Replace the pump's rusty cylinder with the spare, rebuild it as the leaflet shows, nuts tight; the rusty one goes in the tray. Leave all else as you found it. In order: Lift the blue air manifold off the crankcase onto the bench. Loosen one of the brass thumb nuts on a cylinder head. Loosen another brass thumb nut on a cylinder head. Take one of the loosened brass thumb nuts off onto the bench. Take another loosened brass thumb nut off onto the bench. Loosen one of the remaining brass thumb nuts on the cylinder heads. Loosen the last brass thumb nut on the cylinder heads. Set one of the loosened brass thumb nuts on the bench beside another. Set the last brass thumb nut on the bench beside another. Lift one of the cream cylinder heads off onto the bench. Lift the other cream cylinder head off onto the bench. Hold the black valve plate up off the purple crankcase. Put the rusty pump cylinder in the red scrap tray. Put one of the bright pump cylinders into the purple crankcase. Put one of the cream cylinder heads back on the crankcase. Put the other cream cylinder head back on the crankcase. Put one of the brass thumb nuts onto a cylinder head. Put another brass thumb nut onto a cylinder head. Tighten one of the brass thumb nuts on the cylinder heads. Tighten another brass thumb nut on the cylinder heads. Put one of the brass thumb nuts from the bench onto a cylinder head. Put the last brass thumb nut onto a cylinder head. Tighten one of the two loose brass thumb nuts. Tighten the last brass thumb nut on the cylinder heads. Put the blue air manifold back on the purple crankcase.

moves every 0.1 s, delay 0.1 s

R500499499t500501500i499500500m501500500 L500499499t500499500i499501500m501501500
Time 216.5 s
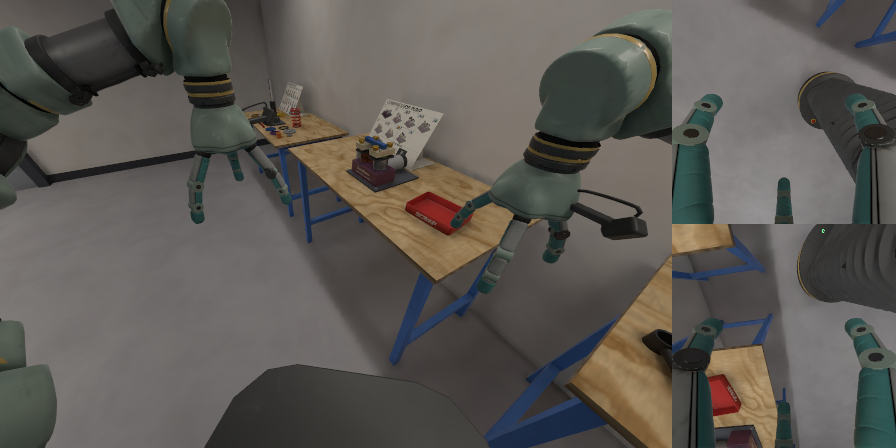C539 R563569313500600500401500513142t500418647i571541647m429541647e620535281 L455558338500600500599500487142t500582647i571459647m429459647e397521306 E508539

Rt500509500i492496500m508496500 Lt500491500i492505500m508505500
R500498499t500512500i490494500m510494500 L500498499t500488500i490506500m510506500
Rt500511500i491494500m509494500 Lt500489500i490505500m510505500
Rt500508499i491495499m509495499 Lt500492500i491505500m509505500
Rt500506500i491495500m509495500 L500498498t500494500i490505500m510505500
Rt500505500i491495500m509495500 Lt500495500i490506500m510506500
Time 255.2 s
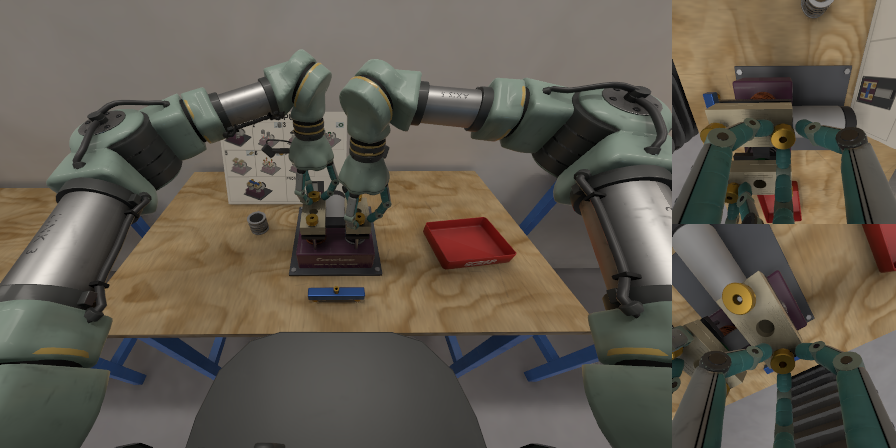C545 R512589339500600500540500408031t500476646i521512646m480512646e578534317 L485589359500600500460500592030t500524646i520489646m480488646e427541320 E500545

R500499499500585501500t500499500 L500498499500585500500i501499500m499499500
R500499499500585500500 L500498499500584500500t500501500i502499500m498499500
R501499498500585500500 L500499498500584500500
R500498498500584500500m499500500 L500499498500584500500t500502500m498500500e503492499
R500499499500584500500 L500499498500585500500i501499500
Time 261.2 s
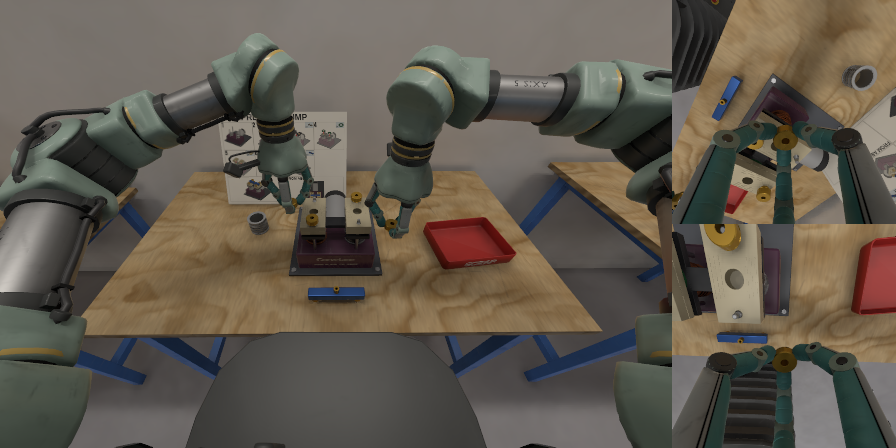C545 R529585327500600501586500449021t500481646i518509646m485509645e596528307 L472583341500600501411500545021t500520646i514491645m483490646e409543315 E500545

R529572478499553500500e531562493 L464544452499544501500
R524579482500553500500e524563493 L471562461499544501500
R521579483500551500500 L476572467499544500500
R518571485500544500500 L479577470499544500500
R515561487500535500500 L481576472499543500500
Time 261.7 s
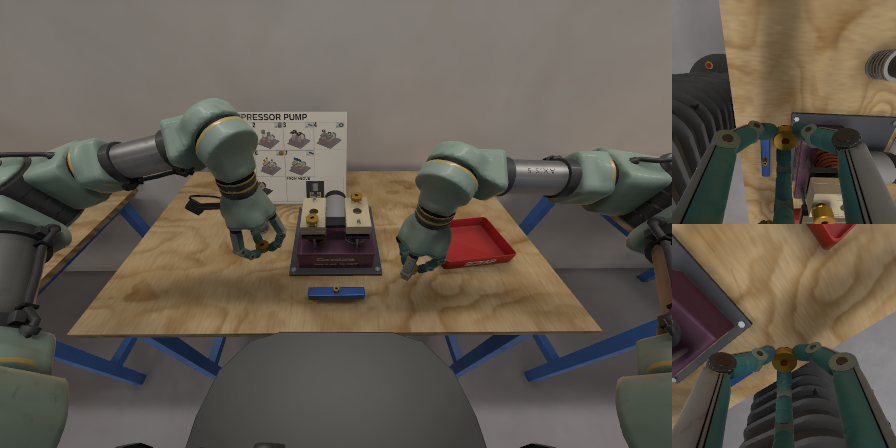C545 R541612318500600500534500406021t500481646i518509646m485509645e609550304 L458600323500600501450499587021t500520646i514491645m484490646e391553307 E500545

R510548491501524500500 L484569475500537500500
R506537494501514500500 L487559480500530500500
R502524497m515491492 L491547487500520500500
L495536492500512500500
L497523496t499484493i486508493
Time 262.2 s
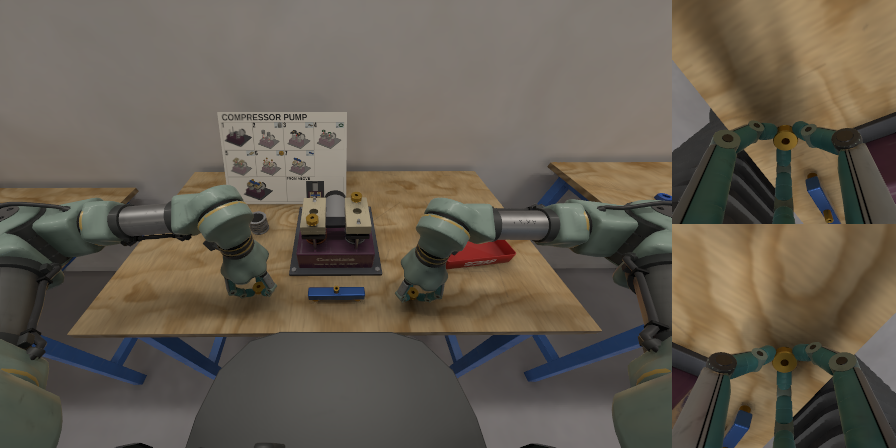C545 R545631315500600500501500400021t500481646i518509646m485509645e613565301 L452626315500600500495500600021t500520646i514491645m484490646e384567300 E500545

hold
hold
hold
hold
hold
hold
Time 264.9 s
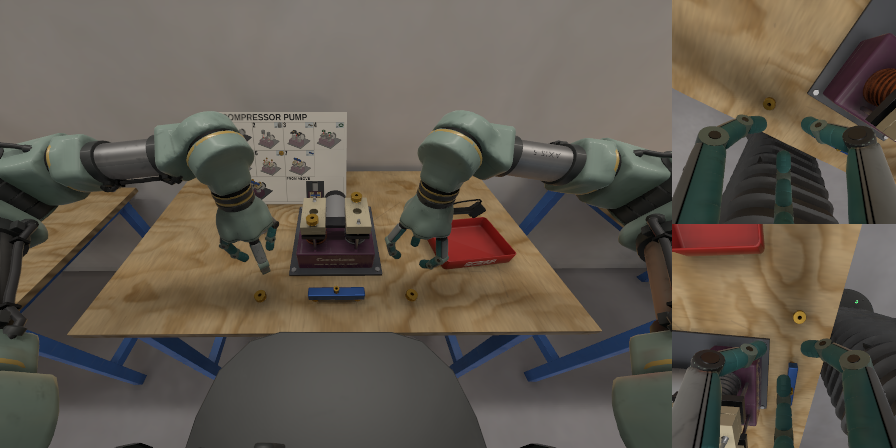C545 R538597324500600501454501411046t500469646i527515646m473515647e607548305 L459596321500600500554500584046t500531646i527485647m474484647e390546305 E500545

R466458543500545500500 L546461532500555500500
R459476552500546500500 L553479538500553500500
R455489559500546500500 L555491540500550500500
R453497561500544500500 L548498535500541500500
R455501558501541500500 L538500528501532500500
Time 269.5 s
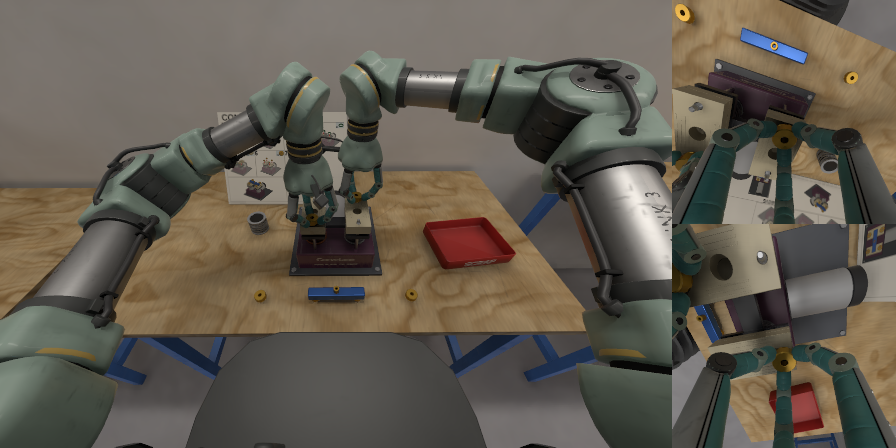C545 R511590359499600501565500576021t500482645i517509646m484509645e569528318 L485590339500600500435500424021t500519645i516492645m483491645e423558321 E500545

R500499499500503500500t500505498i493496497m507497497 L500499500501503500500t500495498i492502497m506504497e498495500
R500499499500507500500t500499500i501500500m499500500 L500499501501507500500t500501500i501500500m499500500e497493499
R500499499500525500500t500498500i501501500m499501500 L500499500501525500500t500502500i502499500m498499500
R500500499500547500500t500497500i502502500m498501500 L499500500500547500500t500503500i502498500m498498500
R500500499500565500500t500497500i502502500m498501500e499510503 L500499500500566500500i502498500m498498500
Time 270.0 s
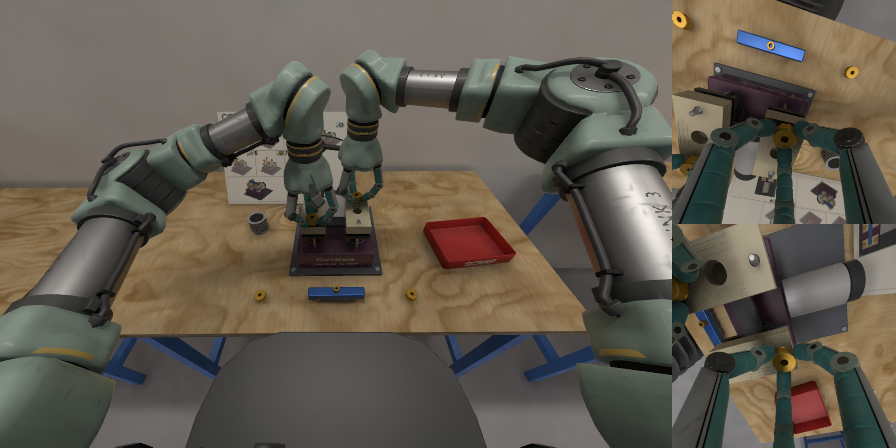C545 R511590359500600501574500567026t500479646i519510646m482510646e569528317 L485590339500600500426500432026t500522646i519491646m482490646e422556321 E500545

R500499499500576500500m498501500 L500499499500576500500i501499500
R500498499500580501500t500499500 L500498498501580500500
R501498499500582501500 L500498498501581500500
R501499498500582501500t500499500i501501500m498501500 L500498498500582500500
R500499498500582501500t500498500 L500499499500582500500
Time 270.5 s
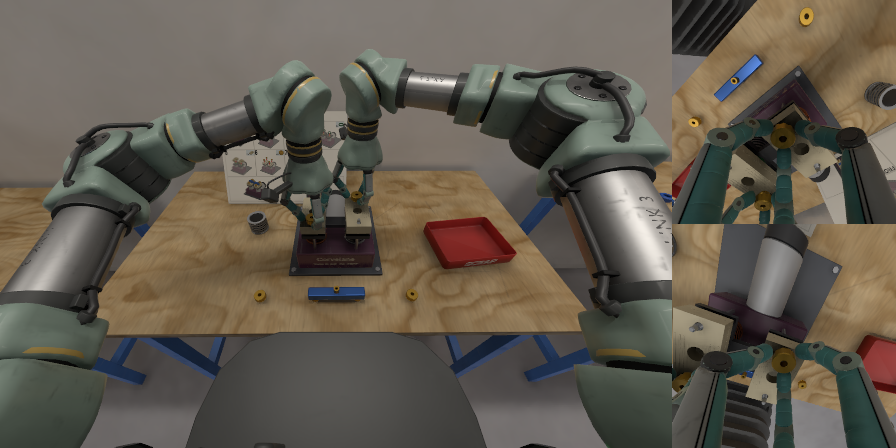C545 R511589359500600501597501475030t500477646i521511646m480511646e569530318 L485590339500600500403500525030t500523646i520489646m480489646e420548320 E500545

R500499498500582501500t500498501m498501501 L500499499500582500500
R500499499500582501500i501501501e499513504 L500499499500582500500
R500499499499582500500i501501500 L500498499501582500500i501500500m499500500
R500499499499582500500 L500498499501582500500
R500499499499582500500 L500499499500582500500t500501500i501499500
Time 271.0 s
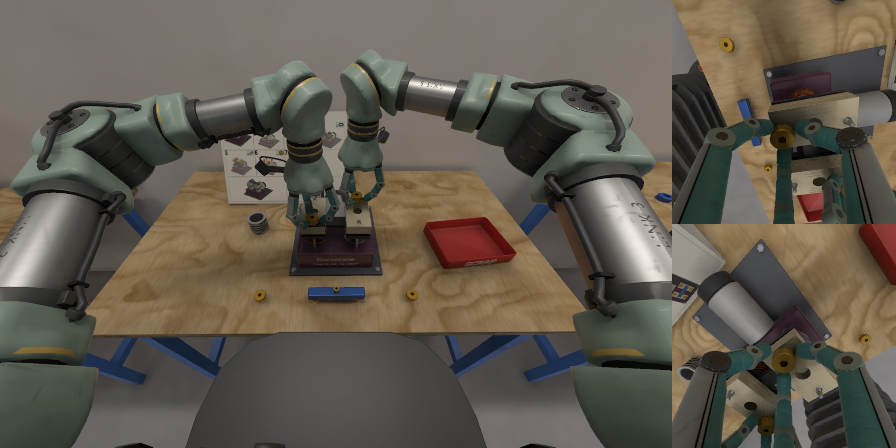C545 R511590359500600501524501403035t500475647i522513647m478513647e570534319 L485590339500600500476500597030t500523646i520489646m480489646e419540318 E500545

R500499498500582501500 L500499498500582500500t500502501m499499501
R500498498500582501500 L500499499500582500500i501499501m499499501
R501499498500582501500e498517504 L500498498500582500500t500502501e501489498
R501499499500582500500 L500498499500582500500i501499500m499499500
R500499499500580500500 L500499499500580500500
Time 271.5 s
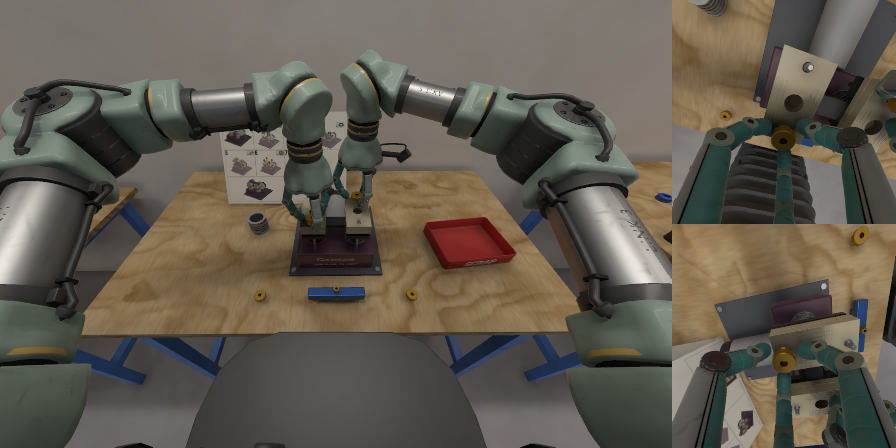C545 R511590359499600501426500432035t500475647i522513646m478513647e570538320 L485590339500600500574500567034t500525647i522488647m478488647e419534317 E500545

R500499499500563500500 L500499499500562500500
L500499499501539500500
R500499498500519500500
hold
L500498499500502500500
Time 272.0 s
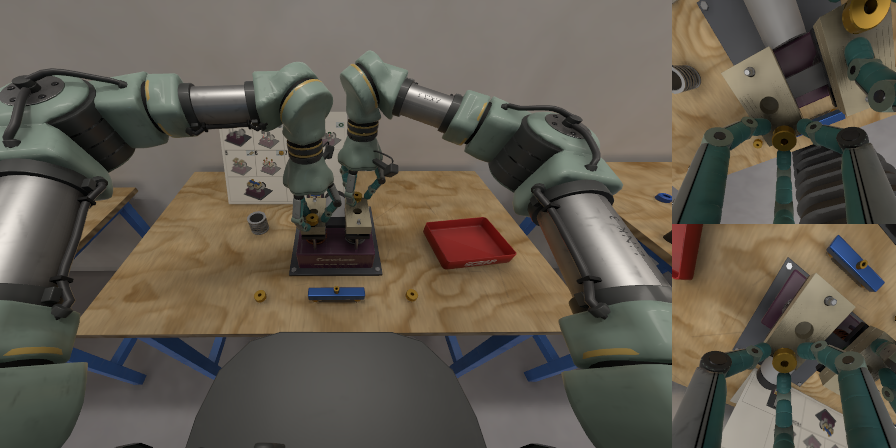C545 R511590359500600501400500491035t500475647i522513646m478513647e570542321 L485590339500600500600500508035t500526647i522487646m478487646e419531316 E500545

hold
hold
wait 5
R500498498500499500500t500505500i496498500m505497500 Lt500495500i496502500m504502500
L500499499500499500500
R500498498500498500500t500505500m505497500 Lt500495500m504502500
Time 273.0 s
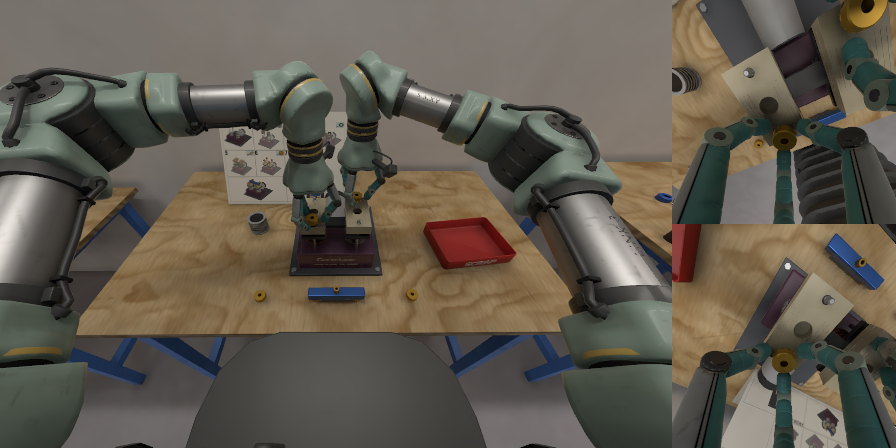C545 R511590359500600501400500492033t500476647i522513646m479512647e570543321 L485590339500600500600500507034t500525647i522488646m478487646e419531316 E500545

Rt500505500i496498500m504498500 L500499499500498500500t500495500i496502500m501501500
R500499499500497500500t500501500i496498501m501500500 L500499499500497500500m499500500
R500499499500492500500t500502499i500499500m503499499 L500499499500491500500t500499499i500500501m501501499
R500499499500471500500t500507497i493495496m510494495 L500499498500471500500t500495497i495503497m509505496
R501499499500448500500t500512494i487492492m517490491 L499499498500448500500t500491496i490506495m514508494
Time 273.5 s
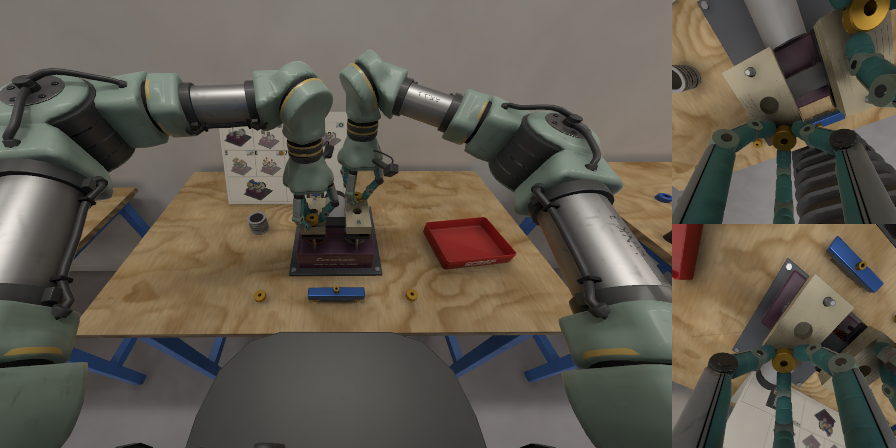C545 R511590359500600501401500489025t500480647i517511647m482510648e569542321 L485590339500600500599500511025t500519647i517490647m480488647e419531316 E500545

R501498498500429500500t500512494 L499499498500430500500t500492497i491505495m511507495
R501498498500420500500t500511495m516492492 L499498498500420500500t500491497i489505495m511508495
R501498498501417500500t500511495i487492493m517492491 L500498498500417500500t500490495i487506493m513509493e502517505
R500498498501416499500t500513494i485491491m520491489 L500498498500415500500t500488494i485506492m515510492
R500498498501415499500t500514493i483490490m521490488e498491498 L500498498500415500500t500487493i483508491m517511491
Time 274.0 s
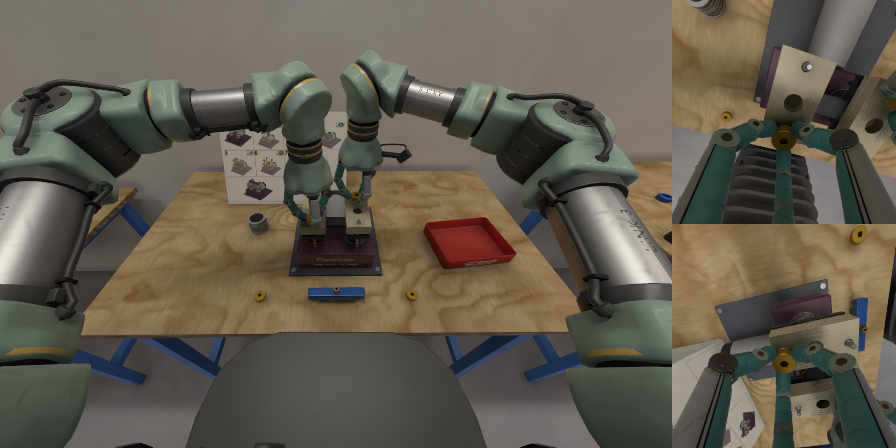C546 R511590359500600500441500419022t500482646i516510646m483509647e570538319 L485590339500600500559500580022t500518646i516492646m482489646e419535317 E500545

R500498498500414499500t500515493i482489490m522489488 L500498498500414500500t500485493i481508490m519512490
R501498497500414499500 L501498498500414500500t500486493
R501498497500414499500i482490490m522490488 L501498499500414500500
R501498497500415500500 L501498499500415500500m518512489
R501498498500415500500 L501498499500415500500e507520505
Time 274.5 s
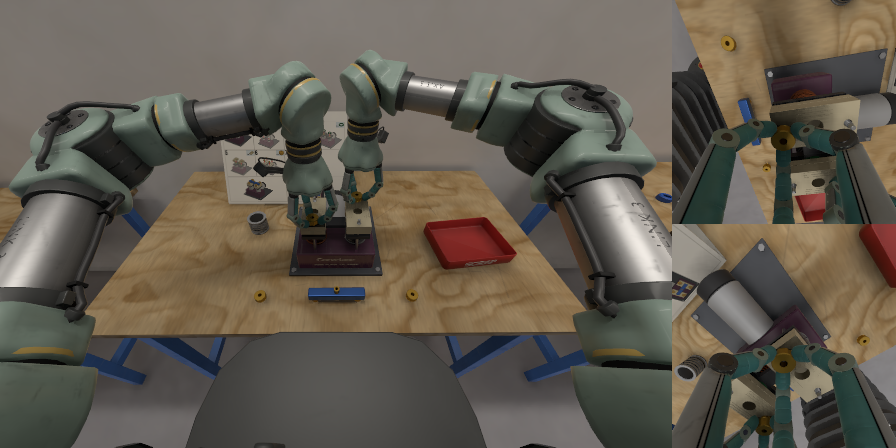C546 R512590359500600501547500412021t500482646i516509646m483508646e570533318 L485590339500600500453500588021t500517646i517491646m483489646e419541318 E500545

R501498498500415500500 L501498499500415500500
R501498498501414499500 L501498499500414500500
R501498498501414499500 L501498500500414500500
R501498498501414499500 L501498500500414500500
R501498498500415499500 L501498500500415500500i480507489e510523504
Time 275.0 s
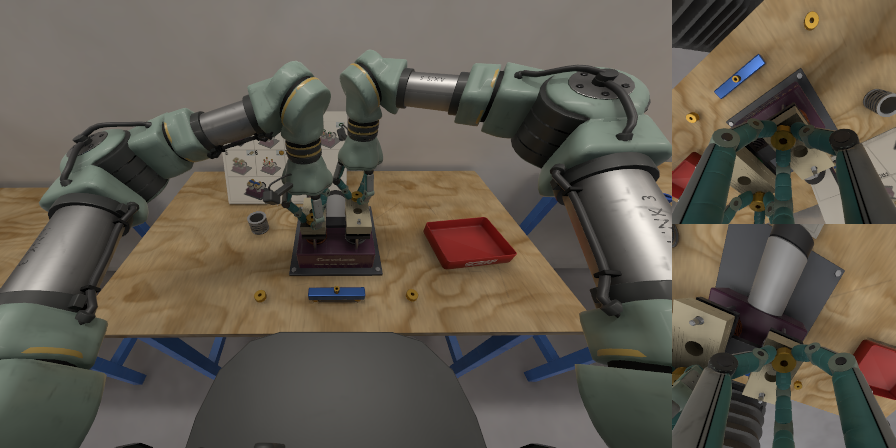C545 R511590359500600501600500504021t500482646i517509646m484509646e569529317 L485590339500600500400500497021t500517646i517492646m483489646e420549320 E500545

R501498498500419499500 L501498500500419500500
R501498498500440500500i480491489m520490489 L501498500500439500500
R501498498500464500500
hold
hold
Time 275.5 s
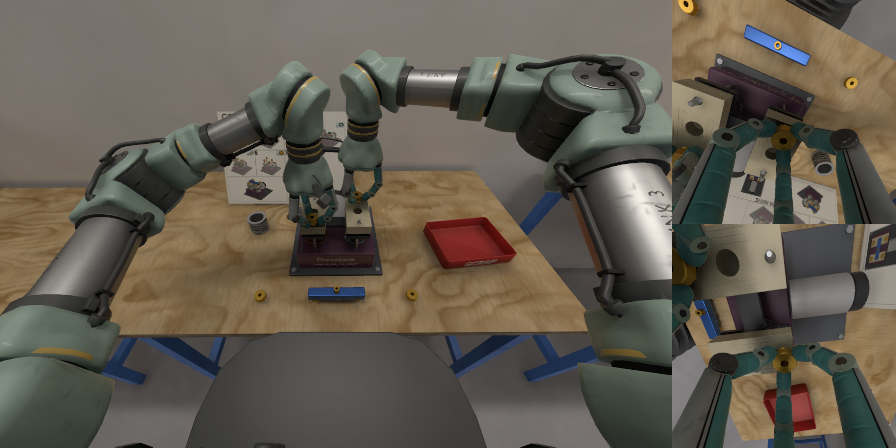C545 R511590359500600501557500582021t500482646i517509646m484509646e569527317 L485590339500600500443500418021t500517646i517492646m483490646e422556321 E500545

hold
hold
R501498498500503500500t500511495i485493492m516492492 L500498501501503500500t500489495i485505492m513509493
R501498498500510500500t500504499i495497498m506497498 L500498501501510500500t500496498i494502498m505503498
R501498498500531500500t500499500i501500500m499500500 L500498501501531500500t500501500i501500500m499500500
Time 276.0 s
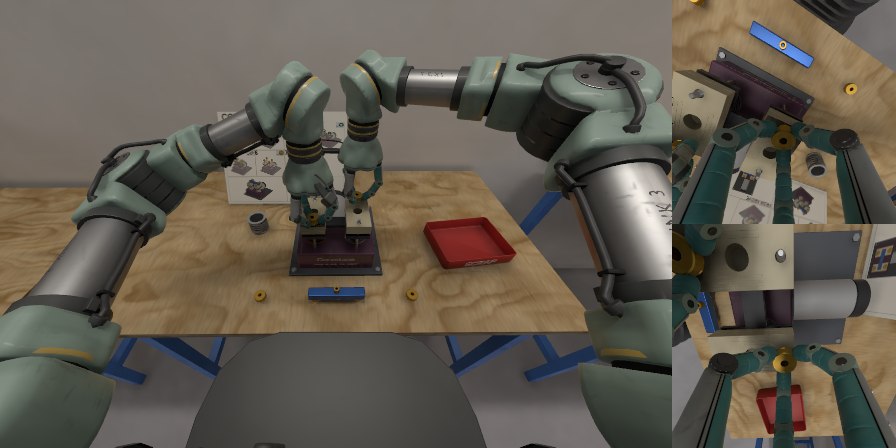C545 R511590359500600501552500585021t500482646i517510646m484509647e569527317 L485590339500600500447500415021t500518646i517492646m483490646e423556321 E500545

R501498499500553500500t500498500i501501500m498501500e499509503 L500498500501553500500t500502500i502499500m498499500
R501499499500571500500t500497499i501502499m497501499 L500499500500571500500t500502500i503498500m498498500
R501499499500580501500t500496499i502503499m496502499 L500499500500581501500t500503500i503498500m497497500
R501499499500584501500t500495500i503503500m496502500 L500499499500584501500t500502499m498498500
R500499499500585501500 L500498499500585500500
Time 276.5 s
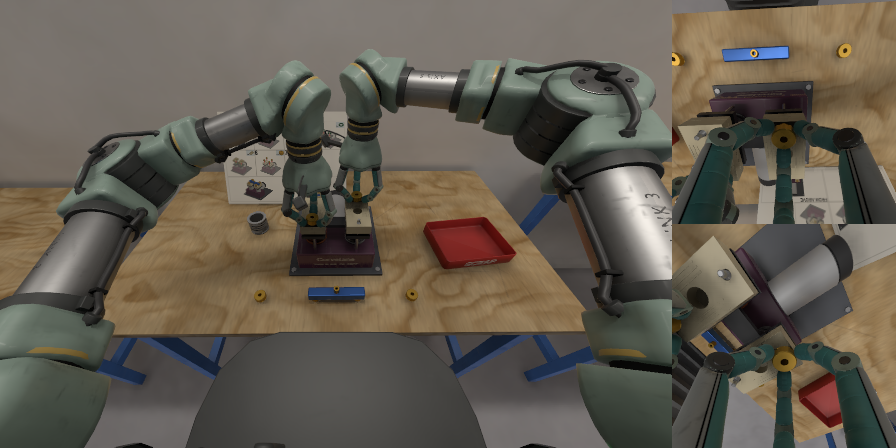C545 R512589359500600501593500537028t500478646i520511646m481511646e569529317 L485590339500600500407500463029t500522646i520490646m481488646e421551320 E500545

R500499498500585501500i501501501 L500498498500585500500t500502500i501499500
R500499498500585501500 L500499498500585500500i501499500m499500500
R500499499500586501500 L500499499500585500500t500502501e498484497
R500499499499586501500 L500499499500585500500i500499500
R500499499499586501500e499515504 L500499499500585500500
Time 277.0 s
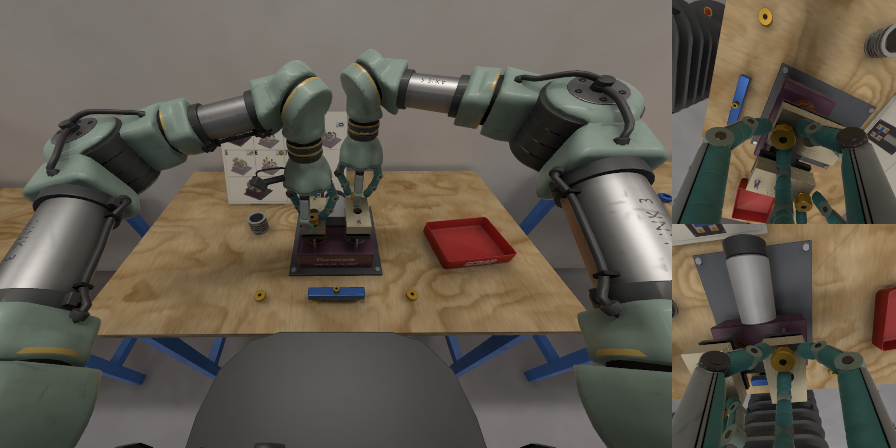C545 R512589359500600501574501433035t500474646i522513647m479513647e570532318 L485590339500600500426500567033t500525646i522488646m479487646e419542319 E500545

R500499498499585501500 L500498499500585500500
R500498498500585500500 L500498498500585500500m499500501
R500499498500585500500 L500498498500586500500
R500498499500585500500 L500499498500586500500
R500499499500585501500 L500499499500586500500
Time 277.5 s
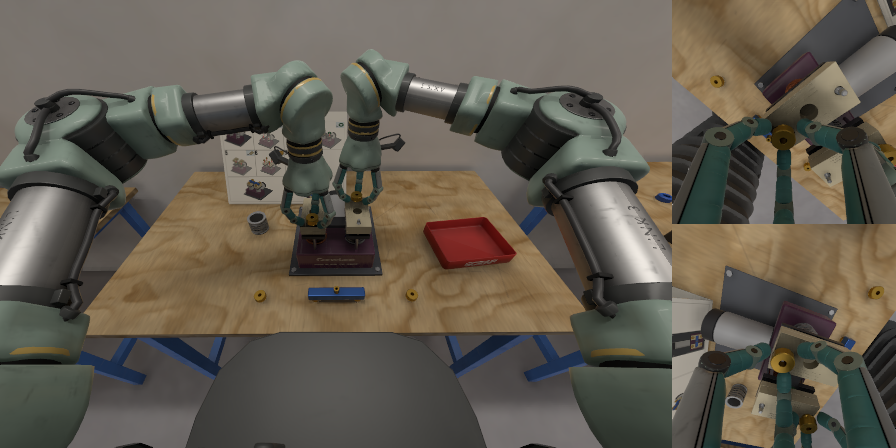C545 R512589359500600501472501404035t500474646i522513647m479513647e570536319 L485590339500600500528500596034t500525647i522488646m478487647e419536317 E500545

R500499499500586501500 L500499499500585500500
R500499499500582501500e497518504 L500499499500581500500
R501499498499561501500 L500498499500560500500
R500499498499536500500 L500499499500536500500
L500498499
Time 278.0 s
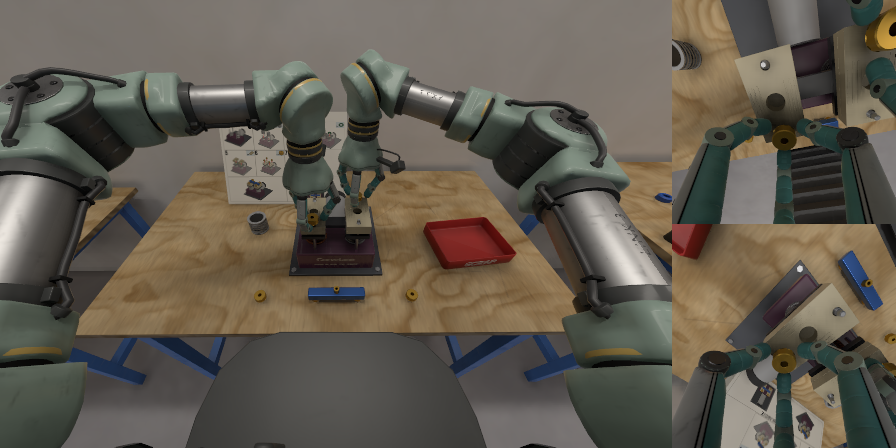C545 R511589359500600501402500479035t500474646i522513647m478513647e570542320 L485590339500600500598500521035t500525647i522488646m478487647e419530316 E500545

hold
hold
hold
Rt500504500i496497500m503498500 Lt500496500i497501501m504502500
R501499499501499500500i495497500m504497500 L500499499500499500500t500495500i496502501m505503500
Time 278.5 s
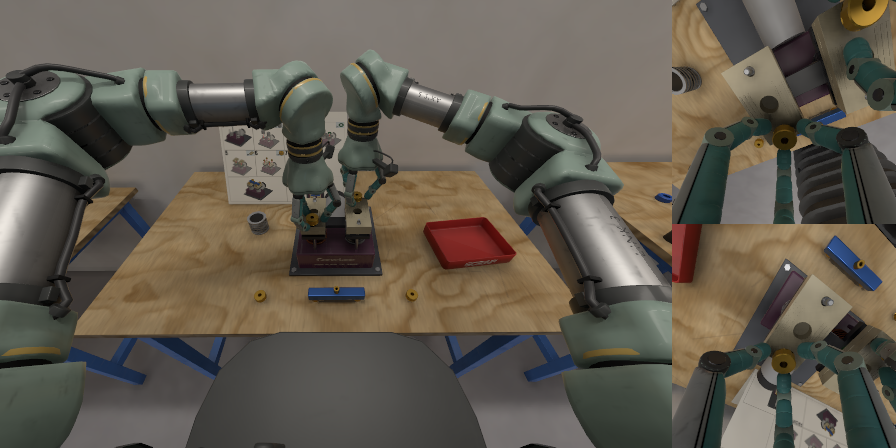C545 R511590359500600500400500492035t500474646i522513647m479513647e570542321 L485590339500600500600500507034t500525647i522488646m478487647e419530316 E500545

Rt500504500i495497500m504497500 Lt500495500i496502500m505503500
R500499499500498500500t500504500i495497499m504497500 L500499499500498500500t500495500i495503500m505503500
R500499499500497500500t500504501m500500499 L500499499500497500500t500496498i495503497m506503497
R500499499500492500500t500501500m503498499 L500499499500491500500t500493496i491505495m510506494
R500499499500471500500t500506497i490494495m511494495 L500499499500471500500t500493496i491505495m511506494e500510503
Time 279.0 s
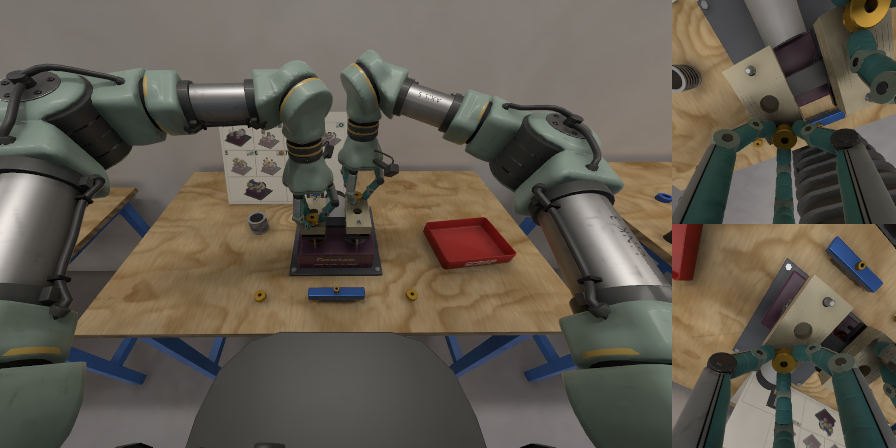C545 R511590359500600500401500490025t500480647i517510647m481511647e570542321 L485590339500600500600500510023t500520647i516491646m482489647e419530316 E500545

R500498499500448500500t500510494i485491492m517491492 L500498499500448500500t500491496i490505495m512508494
R500498499500429500500m516492492 L501498499501430500500t500490496i488506494m513509493
R501498498501420500500m514493493 L501498499501420500500
R501498498501417500500t500511495i485491492m516492492 L501498499501417500500t500489495i486507493m515511491
R500498498501415499500t500513494i483490490m518491490 L501498499500415500500t500488494i484509491m517513489
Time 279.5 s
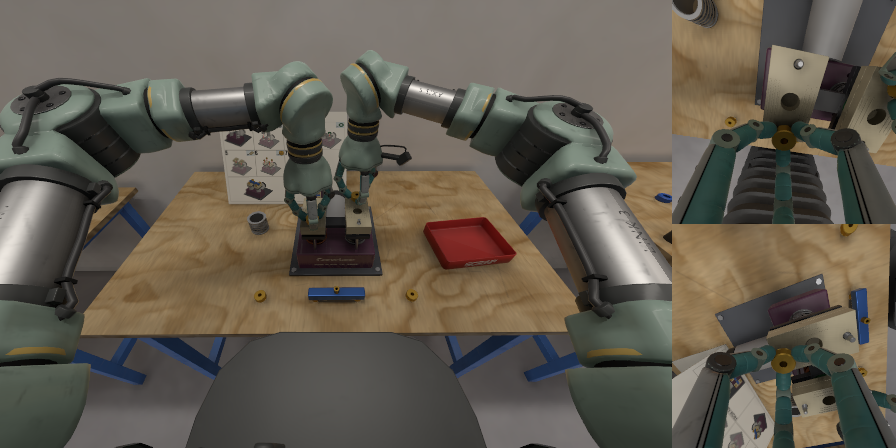C545 R512590359500600500433500426022t500480646i516509646m483509646e570539320 L485590339500600500568500573022t500519646i516491646m483489646e419534317 E500545

R500498498501415499500t500515493i481489489m520490489 L501498499500415500500t500486493i483510490m519514488
R500498498500415499500 L501498500500414500500m518514489
R500497498500415499500 L501498500500415500500e503521505
R500498498500415499500 L501497500501414500500t500487494i482509490
R500498498500414500500 L501498500501415500500
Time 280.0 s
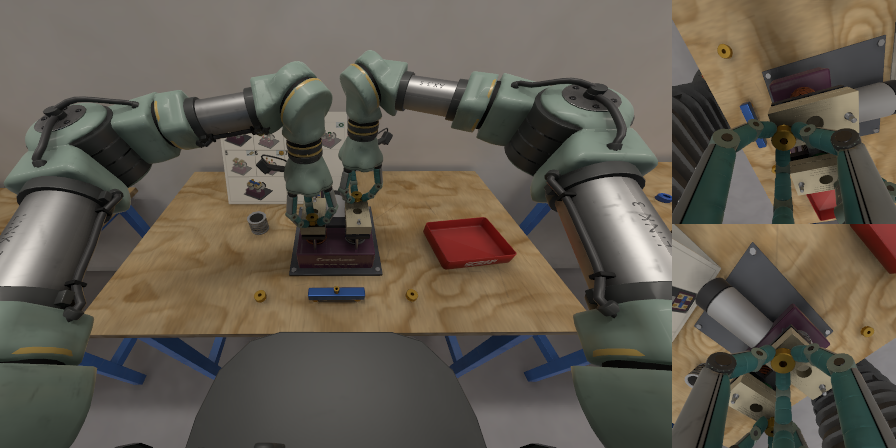C545 R512590359500600501536500407022t500480646i515509646m483508646e570533319 L485590339500600499464500593021t500518645i516491645m484489646e419539318 E500545

R500498498500414500500e497495499 L501498500501414500500
R500498498500414500500 L501498500501415500500
R500498498500415500500 L501498500500414500500
R500498498500415499500 L501498500500414500500m516515489
R500498497500415499500i481488488m518492490 L500498500500414500500
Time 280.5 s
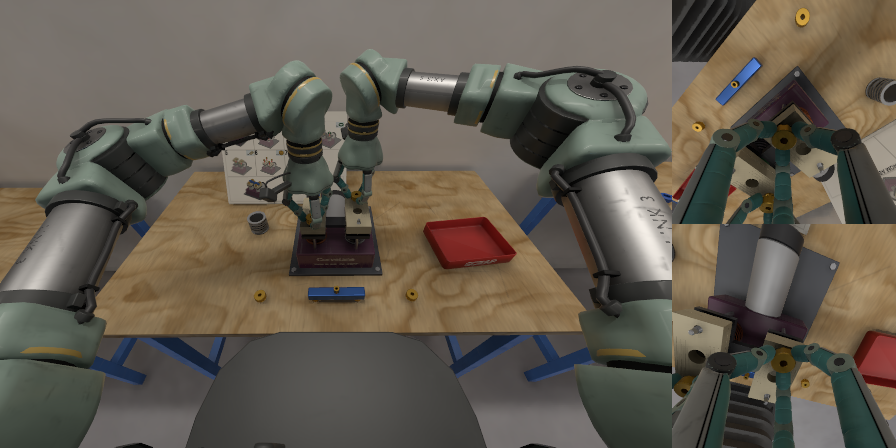C545 R511589359500600500600500492022t500480646i516509646m484508646e569530318 L485590339500600500400500508021t500519646i516492646m484489646e420547319 E500545

R500498497500414499500 L500498500501415500500
R500498497500418500500 L500498500501419500500
R501498497500439500500 L500498500501439500500
R501498497500464500500
R501498498500484500500m517489490
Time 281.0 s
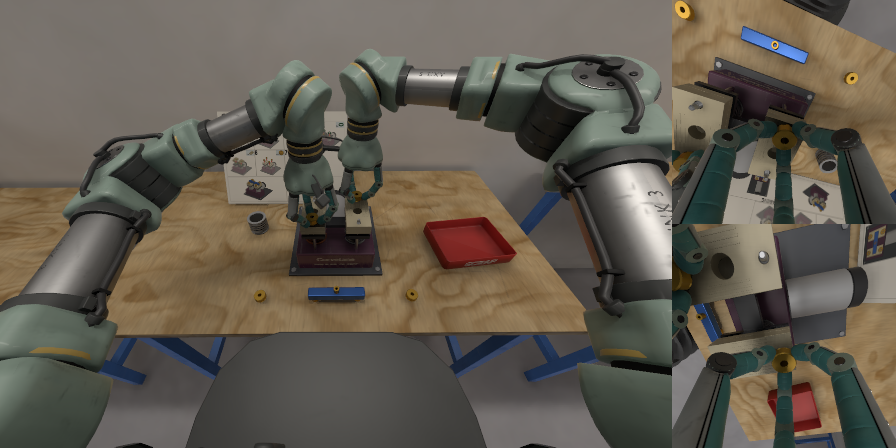C545 R511589359500600501559500580022t500481646i517508646m485510646e569527317 L485590339500600500440500420021t500519646i516492645m484490646e422553320 E500545

Li482507490
L500498500500498500500
Ri479490488m516488491
hold
Rt500511494i484492491m512491493 L500498500501501500500t500489495i486505494m512511493
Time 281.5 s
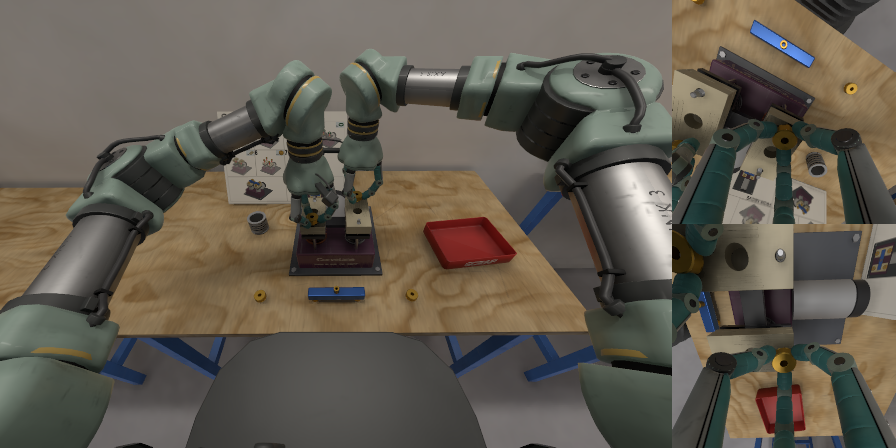C545 R511589359500600501552500586022t500481646i517508646m484510646e569527317 L485590339500600500448500415021t500519646i516492645m484490646e422554321 E500545

R501498498500504500500t500504499i494497498m505497498 L500498500501504500500t500496498i495502498m504504498
R501498498500510500500t500499500i501500500m500501500 L499498500501510500500t500501500i501500500m499500500
R501498498500531500500t500498500i502501500m498501500 L499498500500531500500t500502500i502499500m498499500e500497500
R500499498500553500500t500497500i502502500m497501500 L499498499500553500500t500503500i503498500m498498500
R500499498500571500500t500496500i502502500m496501500 L500499499500572500500t500503500m497498500
R500499498500580501500t500498500e500512504 L500499499500581500500
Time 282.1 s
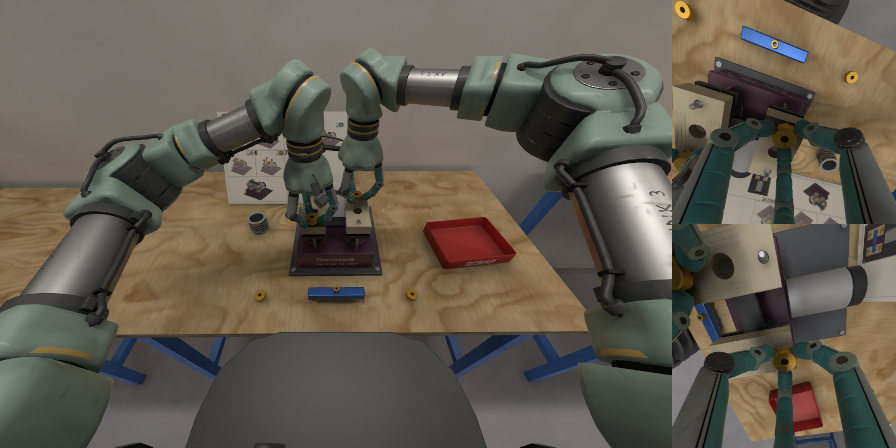C545 R511589359500600501570500571027t500478646i520509647m483511646e569527317 L485589339500600500429500429027t500523646i518490646m482490646e422553321 E500545

R500499498500584501500i503502500 L500499499500584500500t500501500i501500500
R501499499500585501500t500499500i502502499m498501500 L500498498500585500500i501499500m499499500
R501499499500586501500 L500498499500585500500
R500499499500586501500i500501500 L500498498500585500500
R500499499500586501500t500499500i500501500m499500500 L500499499500585500500i501499500m499500500
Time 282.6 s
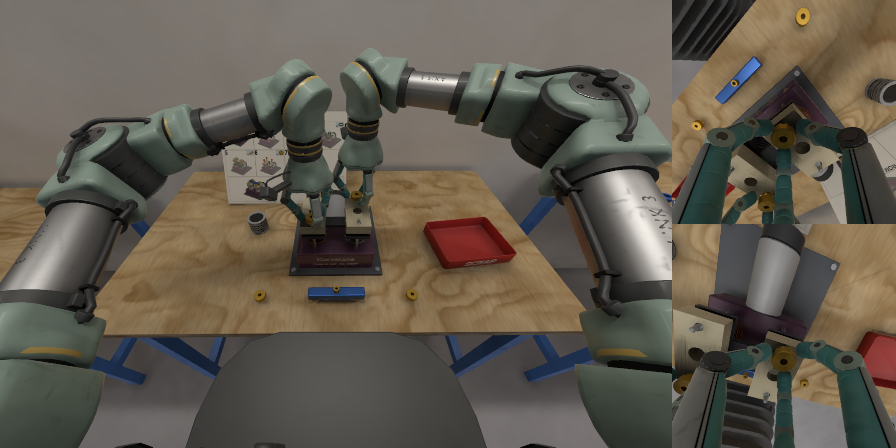C545 R511589359500600501596501472034t500475646i523512646m479513646e570530318 L485589339500600500404500529032t500524646i520489646m479488646e420545319 E500545

R500498498499585501500 L500499499500585500500t500501500
R500499499499585501500 L500499499500585500500i501499500m499500500
R500499498499585501500e497514505 L500499499500585500500
R500499499500585500500 L500498499500585500500e499488497
R500498499500586500500 L500498499500585500500i501500500
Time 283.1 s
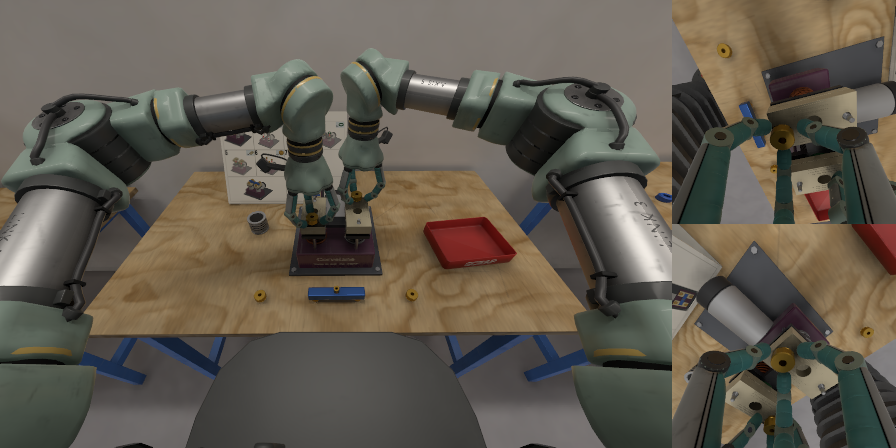C545 R511589359499600500516500401035t500474646i522513646m478513647e570534319 L485589339500600500484500599034t500525646i521488646m478488646e419538318 E500545

R500499499500586500500 L500499498500585500500
R500499499500586501500 L500499498500585500500
R500499498500585501500 L500499498500586499500
R500499498500581501500 L500498499500582499500
R500499498499560500500 L500498499500561500500
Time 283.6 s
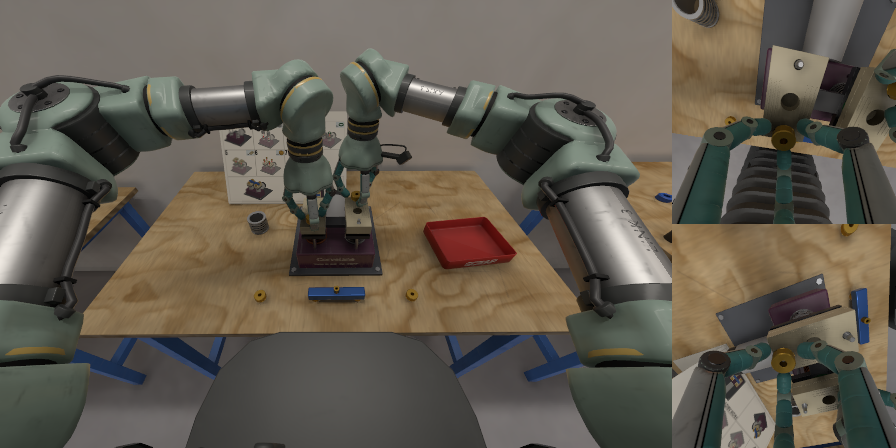C545 R511589359500600501418500443035t500474646i522513646m478513647e570539320 L485589339500600500582500557035t500525646i522488646m478488646e419532316 E500545

R500499499499536500500 L500499499500536500500
R500498499500516500500
hold
hold
hold
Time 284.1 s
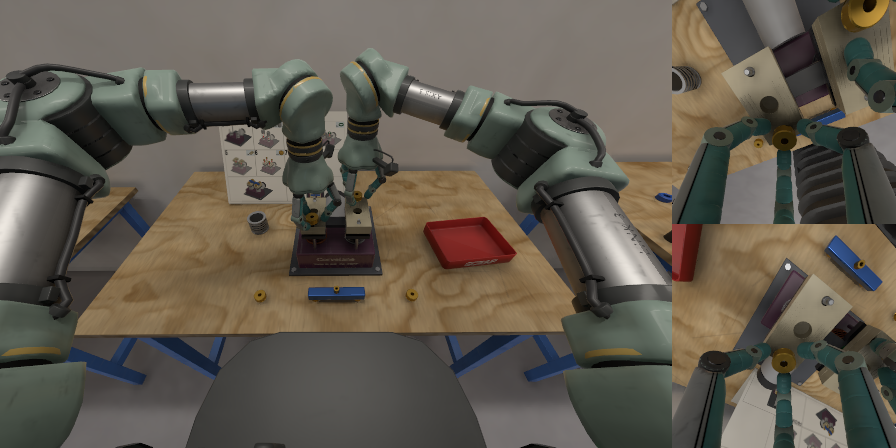C545 R511589359500600501400500492035t500474646i523513646m478513647e570541320 L485589339500600500600500508035t500525646i522488646m478488646e419530316 E500545

hold
Rt500503500i497498500m503498500 Lt500496500i497501500m503502500
R500499499500499500500t500504500i496498500m504497500 L500498499500499500500m504502500
Rt500504500i496498500 Lt500496500i497502500
R500499499500498500500t500504500i496498500m504498500 L500498499500498500500t500496500i497502500m504502500
R500499498500497500500t500504500i496498500m501500500 L500499499500497500500t500496500i497502500m501500500
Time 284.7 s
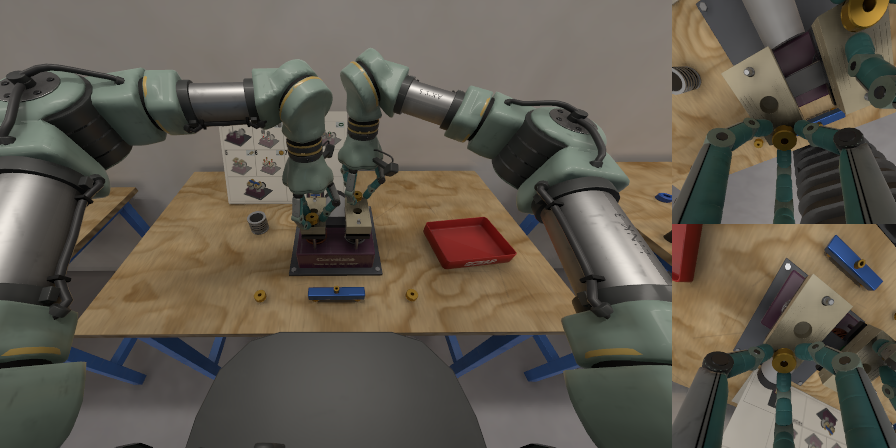C545 R511589359500600501400500492028t500478646i519511646m481511647e570541320 L485589339500600500600500508028t500522646i520489646m481489647e419530316 E500545

R500499498500491500500t500502500i498499500 L500499499500491500500t500501500i497502501
R500499498500471500500t500503498i494497497m507496497 L500499499500471500500t500499499i500499500m502501499
R500499498500448500500t500507496i490494494m513493493e498496500 L500499499500448500500t500493497i493504497m510506496
R500498499500430500500t500509496i487492493m517491492 L500499499500430500500t500488495i487507492m515510492
R500498498501420499500t500509496i489493494m516493492 L500498499501420500500t500490496i489506494m513509493e501516505
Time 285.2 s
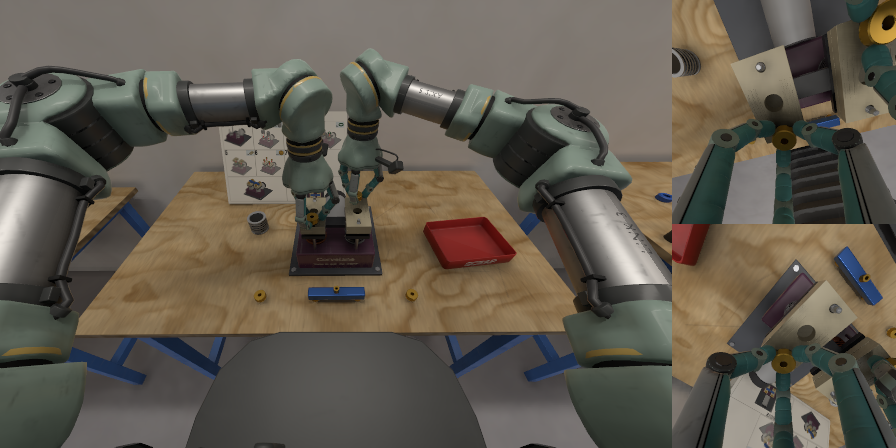C545 R511589359500600500405500469023t500481646i516509646m481509646e570540320 L485589339500600500595500531024t500520646i517490646m482488647e419531316 E500545

R500498498501417499500t500511495i487493493m518492491 L501498499501417500500t500490496i488506494m514511493
R500498498501415499500t500512494i485492491m519492490 L501498499501415500500t500488495i487507493m515512491
R500498498500415499500t500514493i483491490m521491489 L501498499500415500500t500487494i485508492m517514490
R500498498500414499500 L501498499500414500500t500486493i482509490m518516488
R500497498500414500500 L501498499500414500500
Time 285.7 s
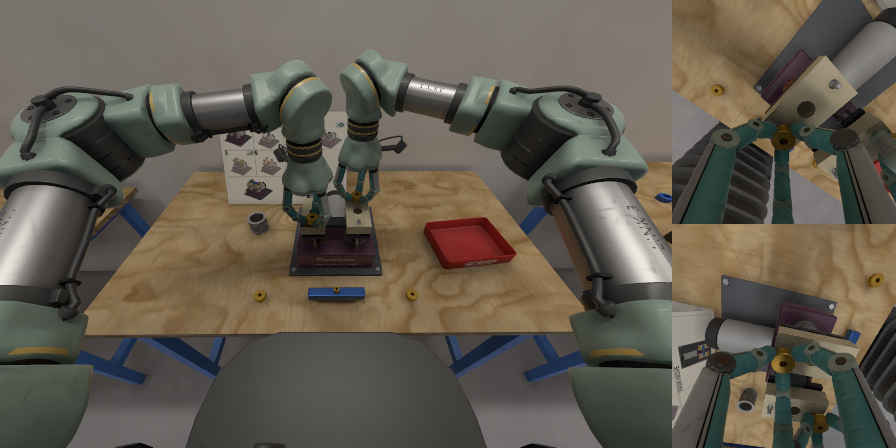C545 R511590359500600501481501402021t500481645i516508645m483508646e570535319 L485590339500600500519500598021t500518646i516491645m484488646e419537317 E500545

R500498498500414500500 L501498499500414500500
R500497498500415500500 L501498499500415500500
R500498498500415499500 L501498500500415500500e506520505
R500498498500415499500 L501498500500415500500
R501498498501414499500 L501498500501414500500
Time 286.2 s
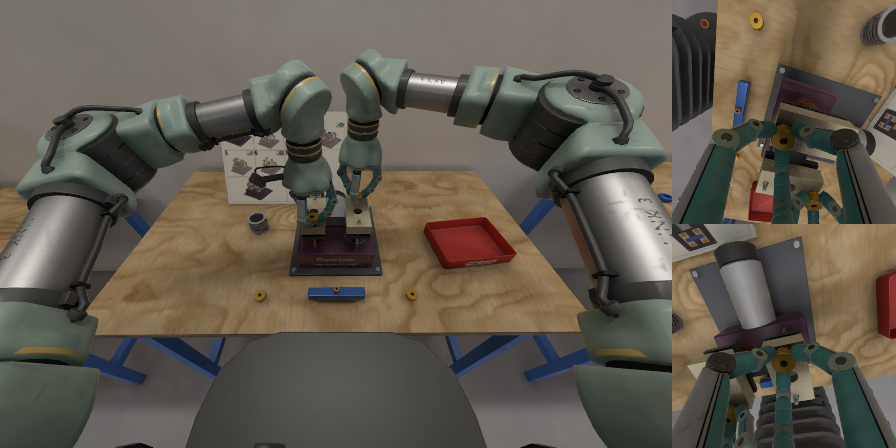C545 R511589359500600500580500440021t500481645i517508645m484509646e570531318 L485590339500600500420500560021t500518646i516491645m485488646e419543319 E500545

R501498498500414500500i481493490m519490490 L501498500501414500500i481508490m516517489
R501498498500414500500e498497499 L501498500501414500500
R501498498500415500500 L501498501500415500500
R501498498500419499500 L501498501500419500500
R501498498500440499500 L500498501500439500500
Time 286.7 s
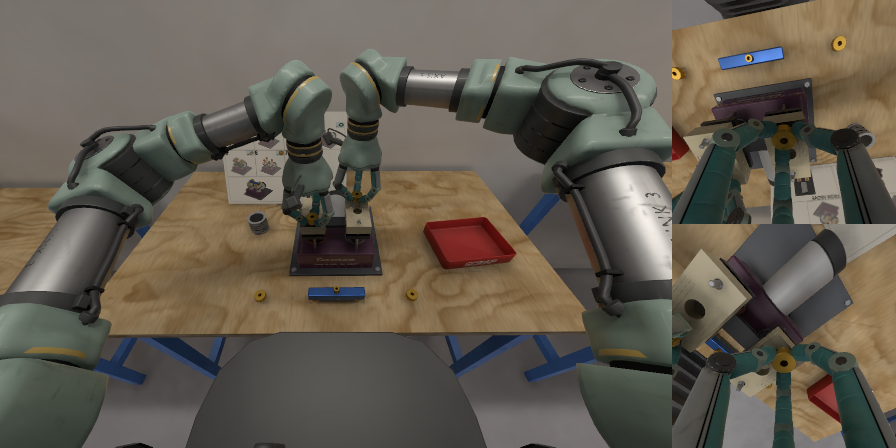C545 R511589359500600500588500547021t500481645i517508645m484509646e569528317 L485589339500600500411500454021t500518646i516492645m485489646e421550320 E500545

R501498498500464500500 Li481506490m516516489
R501498498500484500500
L500498500501494500500
hold
hold
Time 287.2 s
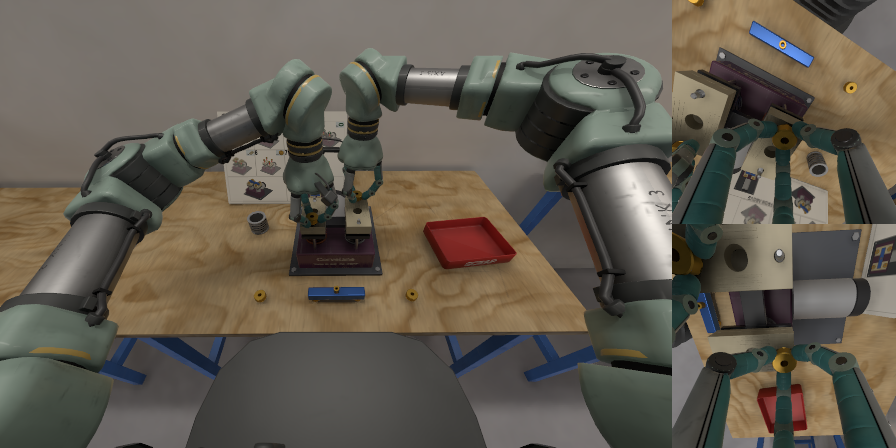C545 R511589359500600500553500585021t500482645i517509646m484509646e569527317 L485589339500600500447500415021t500519646i516492645m485490646e422554321 E500545

hold
R501498498500503500500t500510496i485494493m514492492 L500498500500503500500t500488494i486505493m513511492
R501498498500510500500t500503499i495498498m505497498 L500498500500510500500t500496498i495502498m504504498
R501498498500531500500t500499500i501500500m499500500 L500498500500531500500t500501500i501500500m499500500
R501498498500554500500t500498500i501501500m498501500 L499498500501554500500t500502500i502499500m498499500e498489499
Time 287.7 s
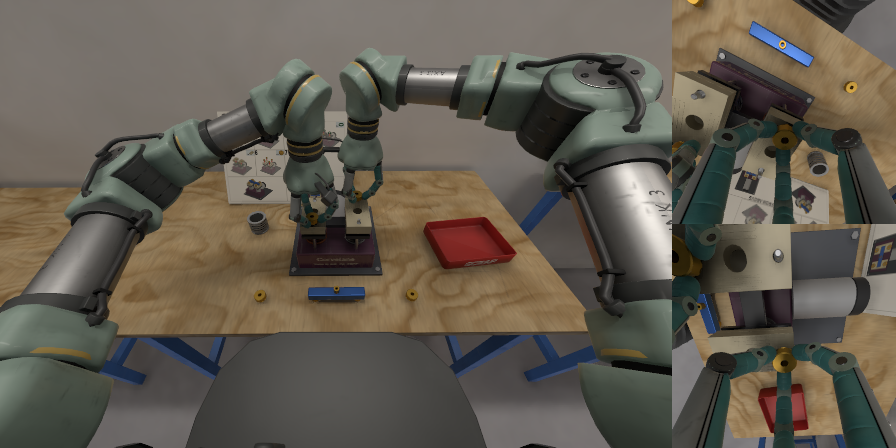C545 R511589359500600500556500583023t500481646i518509646m484510646e569527317 L486589339500600500444500417022t500520646i516492646m484490646e422554321 E500545

R500498498500572501500t500497500i502502500m497501500 L499498500501572500500t500503500i503498500m498498500
R500499499500581501500t500497500m497501500 L500498500501581500500t500503500i503498500m497498500
R500499499500584501500 L500499499500584500500
R500499499500585500500i501502500m497502500e499512504 L500499499500585500500t500501500
R500498499500585500500t500499500 L500499498500585500500i501499500m498499500
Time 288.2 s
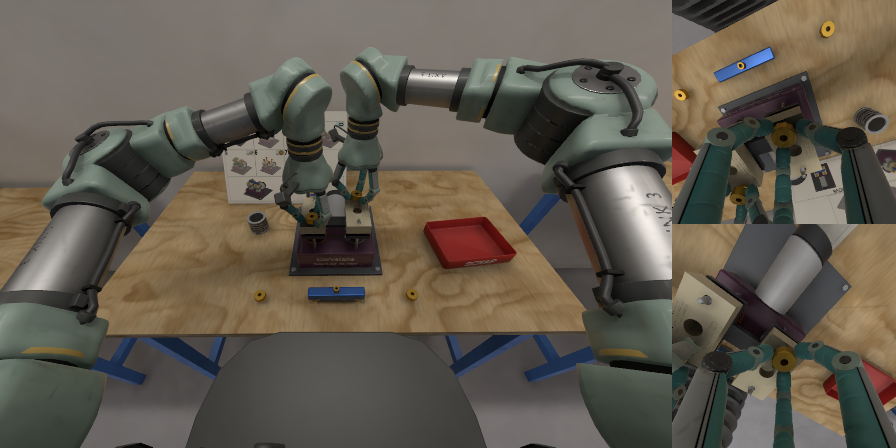C545 R511589359500600500600500504030t500477646i521510646m480511646e569528317 L485589339500600500400500496031t500524646i520489646m480487646e420548320 E500545

R500499498500585501500t500498501i501502500 L500498498500585500500
R501499498500585501500t500498501 L500499498500585500500t500501500
R501499498500585501500t500498501 L500499499500585500500i501499500m499500500e499485497
R501499499500585501500 L500499499500585500500
R500499499499585501500 L500498499500586500500
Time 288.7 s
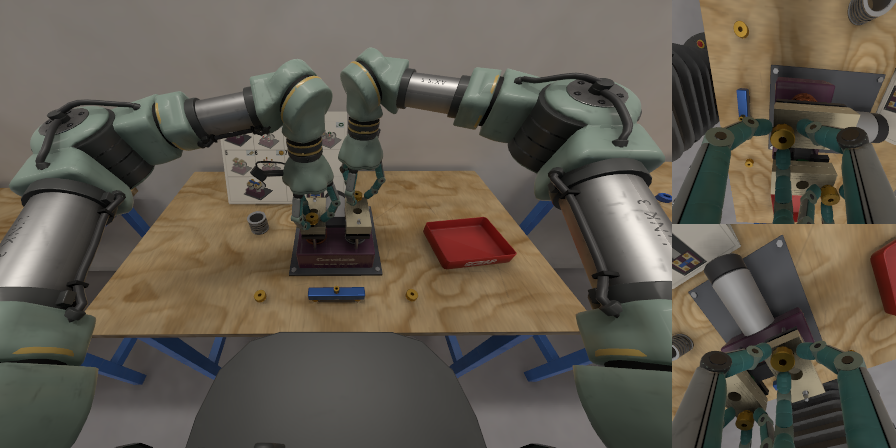C545 R512589359500600501548501412034t500475647i522512646m478513646e570532318 L485589339500600500452500588034t500525646i521488646m479487646e419540318 E500545

R500499499499586501500 L500498499500586500500i501499501
R500498499499586500500 L500498499501586500500m499500500
R500499498499586500500 L500499499501585500500
R500499498500585500500e498517504 L500499499500585500500
R500499498500585500500 L500499499500585500500
